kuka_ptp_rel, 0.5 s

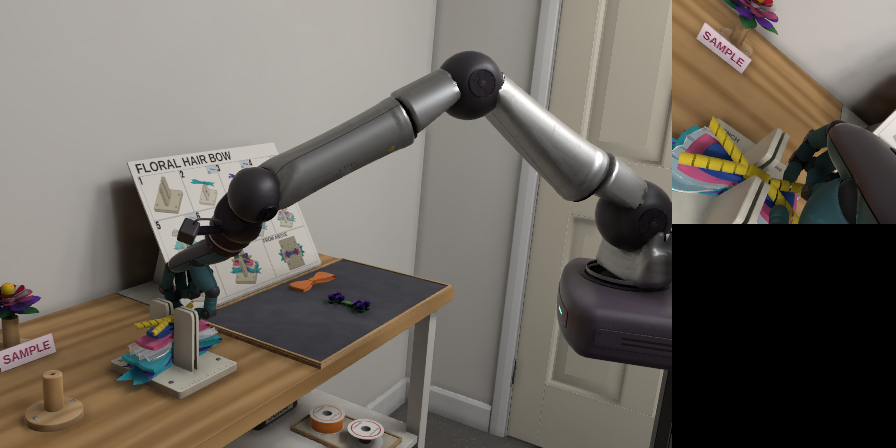R joints -23 57 10 61 130 -46 -104, 705 269 77, 0 0 -100, 95 -31 0, 12, tips 18 28 107, 18 64 108, 6 44 67, -10 41 60, -21 40 55. Torso joints 637. Base. Camera 246 1155 489, 25 -94 -25, -96 -27 5

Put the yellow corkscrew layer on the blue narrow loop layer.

GRIP(21.0)
SET_thumb({thumb_x 2.2, thumb_y -12.9, thumb_z 13.2})
SET_index({index_x -3.6, index_y 18.4, index_z 15.9})
SET_middle({middle_x 0.0, middle_y -0.7, middle_z 3.3})
SET_little({little_x -0.3, little_y 0.0, little_z 1.0})
